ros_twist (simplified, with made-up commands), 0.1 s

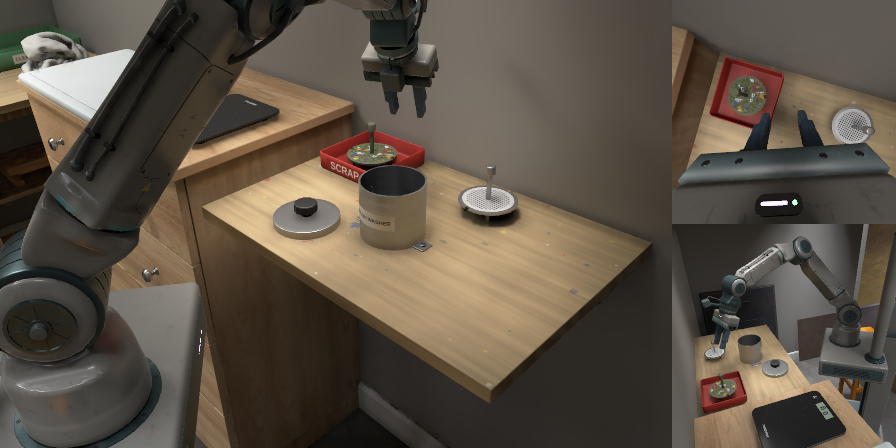R 534 429 155, 22 36 -91, 85 -53 0, 38. Base. Camera 316 -531 525, 7 85 -52, 99 -12 -5

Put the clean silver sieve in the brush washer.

twist: {linear: {x: 0.166, y: -0.214, z: -0.017}, angular: {x: 0.01, y: -0.01, z: 0.36}}
gripper: {position: 0.038}
cmd_vel: {linear: {x: 0.000, y: 0.000}, angular: {z: 0.00}}
